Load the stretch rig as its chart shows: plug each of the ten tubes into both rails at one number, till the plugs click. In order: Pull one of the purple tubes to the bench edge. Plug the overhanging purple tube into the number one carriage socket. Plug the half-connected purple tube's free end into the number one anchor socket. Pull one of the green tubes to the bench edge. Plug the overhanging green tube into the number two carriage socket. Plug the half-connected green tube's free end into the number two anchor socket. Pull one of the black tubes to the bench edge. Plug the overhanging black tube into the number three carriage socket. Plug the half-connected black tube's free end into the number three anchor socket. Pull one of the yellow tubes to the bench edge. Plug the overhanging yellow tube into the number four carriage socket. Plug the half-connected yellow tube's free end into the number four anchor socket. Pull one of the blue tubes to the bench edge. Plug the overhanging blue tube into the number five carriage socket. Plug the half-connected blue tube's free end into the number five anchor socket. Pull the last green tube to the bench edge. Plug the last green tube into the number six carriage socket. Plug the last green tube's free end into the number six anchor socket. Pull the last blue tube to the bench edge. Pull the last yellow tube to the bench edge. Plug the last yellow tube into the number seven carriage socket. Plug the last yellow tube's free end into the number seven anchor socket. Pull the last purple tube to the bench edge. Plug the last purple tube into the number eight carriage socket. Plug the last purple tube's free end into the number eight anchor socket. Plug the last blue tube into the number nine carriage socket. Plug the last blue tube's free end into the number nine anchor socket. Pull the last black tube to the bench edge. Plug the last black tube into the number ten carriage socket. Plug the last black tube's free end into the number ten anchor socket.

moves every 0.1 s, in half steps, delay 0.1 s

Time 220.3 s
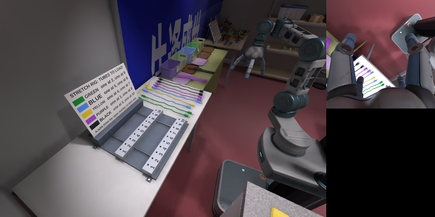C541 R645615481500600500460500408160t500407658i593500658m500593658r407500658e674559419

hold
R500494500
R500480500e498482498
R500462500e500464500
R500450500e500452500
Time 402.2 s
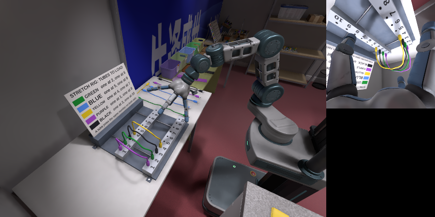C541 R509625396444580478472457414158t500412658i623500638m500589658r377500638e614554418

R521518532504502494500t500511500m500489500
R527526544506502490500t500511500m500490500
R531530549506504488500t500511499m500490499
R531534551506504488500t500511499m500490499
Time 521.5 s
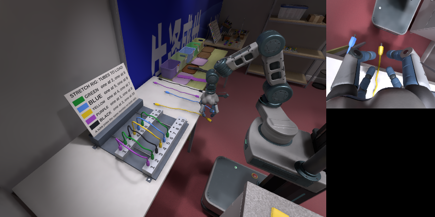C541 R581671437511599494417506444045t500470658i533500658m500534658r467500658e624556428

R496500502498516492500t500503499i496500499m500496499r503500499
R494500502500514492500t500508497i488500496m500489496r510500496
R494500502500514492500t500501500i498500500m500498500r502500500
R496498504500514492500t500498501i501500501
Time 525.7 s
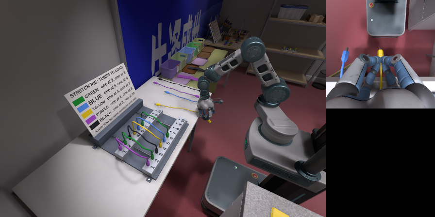C541 R581682436524596486406520472005t500490657i510500658m500514659r487500659e611565433

hold
R502490500
R506476498
R510454496500498502500
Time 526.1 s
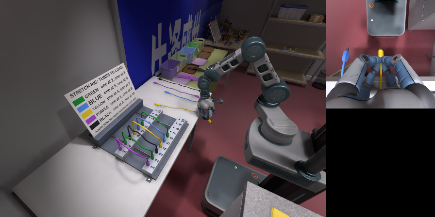C541 R581681436524596486406519472005t500490657i510500658m500514659r487500659e611565433

R512434494
R516406492502492508500
R518384488506484518500
R524364486510476526500
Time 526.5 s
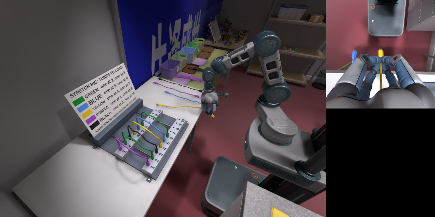C541 R584661435518598490407513467005t500490657i510500658m500514659r487500659e628554427

R526352486512470528500
R526346488515468530500
R526346486515468530500
R524358482516462526500
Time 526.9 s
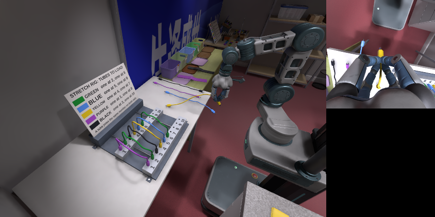C541 R589634432499600501413499450005t500490657i510500658m500514659r487500659e653547420

R516378478516456520500
R508406472516448512500e548508513
R501432466516440506500e518502520
R497460460516430500500e494498518
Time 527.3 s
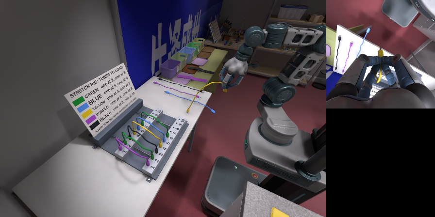C541 R592609427483598509439497421005t500490657i510500658m500514659r487500659e673549420

R489480458516422494500e480496512
R487492456516420492500
R487498452516420492500i491500495
R481510450514422492500t500507497i490500495m500485493r513500493
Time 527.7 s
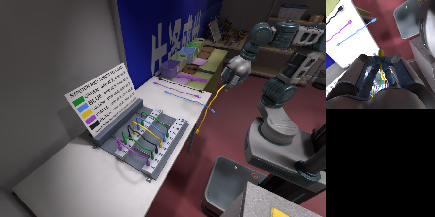C541 R590606418481598510492509401005t500490657i510500658m500514659r487500659e669548422

R473528446512424490500t500508496i488500494m500484492r515500492
R463550441508428490500i487500493m500483491r516500492
R457570435506432492500t500509495i486500492m500482490r517500491
R449588431504436492500t500510495i485500491m500481489r518500490
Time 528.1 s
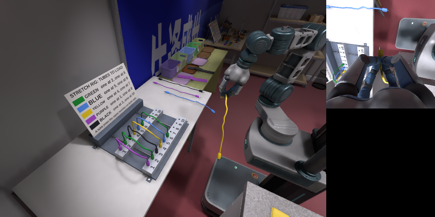C541 R582616405484598508543515411004t500490657i510500658m500514659r488500659e660547422

R443600429500438494500t500510494i484500490m500479488r519500489
R435600431494446494500t500511494i483500490m500478488r520500489
R429590439490454494500t500512493i482500489m500477487r521500487
R415572451480470492500i481500488m500476486r522500487
